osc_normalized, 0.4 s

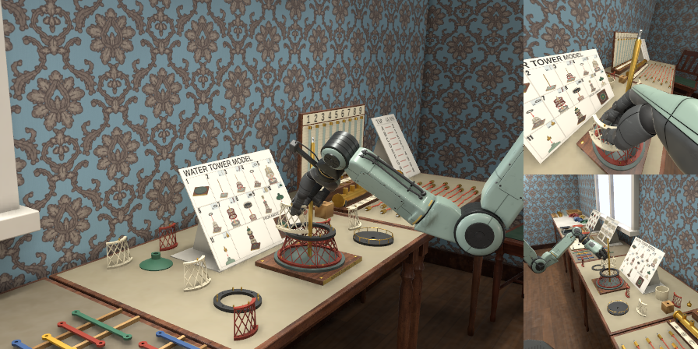R 708 76 943, 50 14 -86, 30 -95 2, 0, tips 19 46 148, 31 63 150, 8 62 149, -13 52 67. Base. Camera -58 1251 1348, 59 -78 -22, -80 -60 1

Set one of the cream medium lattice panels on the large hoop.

[-0.031, -0.102, 0.025, 0.017, 0.010, -0.250, 1.00, 0.000, 0.000, 0.000, 0.000, 0.000, 0.000, 0.000, 0.000, 0.000, 0.000, 0.000, 0.000, 0.000, 0.000, 0.000]
